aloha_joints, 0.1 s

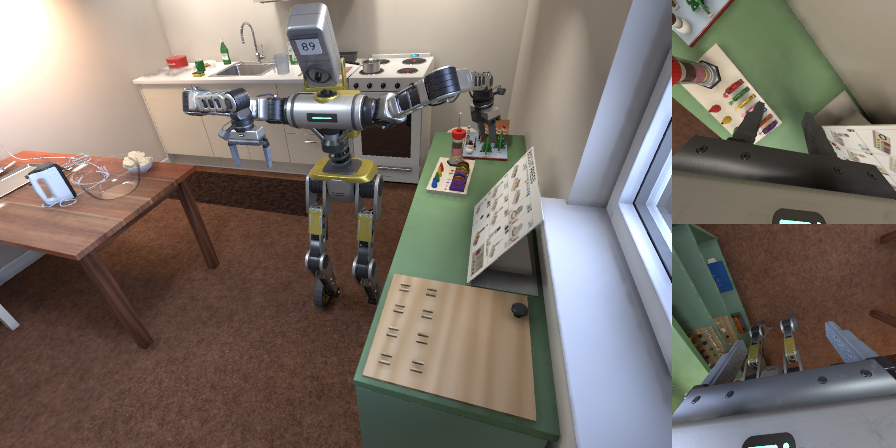R joints 116 44 -91 112 -66 99 -111, 372 -155 306, 0 0 -100, 0 -100 0, 110. L joints -50 141 -115 119 -105 -63 -41, -77 575 240, -15 22 -96, 82 57 0, 54. Torso joints 431. Base. Camera 1309 514 831, -74 -32 -59, -32 94 -10
[-0.880, 2.458, -2.015, 2.081, -1.834, -1.093, -0.713, 0.49, 2.020, 0.765, -1.588, 1.949, -1.158, 1.720, -1.929, 1.00, 0.431, 0.000, 0.000, 0.000]

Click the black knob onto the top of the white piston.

[-0.882, 2.460, -2.013, 2.081, -1.834, -1.093, -0.712, 0.49, 2.019, 0.765, -1.589, 1.947, -1.158, 1.720, -1.930, 1.00, 0.431, 0.057, 0.000, 0.000]
